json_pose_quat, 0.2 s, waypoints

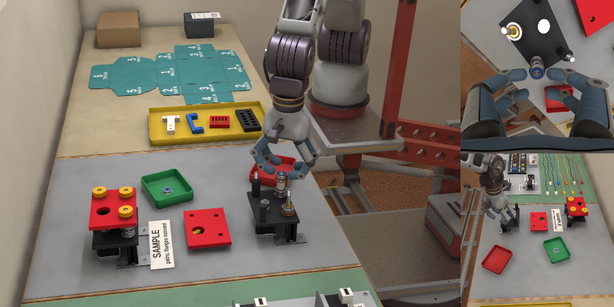R 576 448 902, 0 -1 -100, 84 -54 0, 27, tips 18 -22 131, 18 21 131, -18 21 130, -18 -22 131. Camera 839 1392 1502, -14 -86 -50, -99 16 0
{"arm": {"position": [0.576, 0.448, 0.902], "rotation": [0.004, 0.877, 0.480, -0.004], "gripper": 0.027, "thumb": [0.018, -0.022, 0.131], "index": [0.018, 0.021, 0.131], "middle": [-0.018, 0.021, 0.130], "ring": [-0.018, -0.022, 0.131]}}

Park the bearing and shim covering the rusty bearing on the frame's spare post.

{"arm": {"position": [0.578, 0.449, 0.915], "rotation": [0.004, 0.850, 0.527, -0.004], "index": [0.018, 0.022, 0.131], "ring": [-0.018, -0.021, 0.131]}}
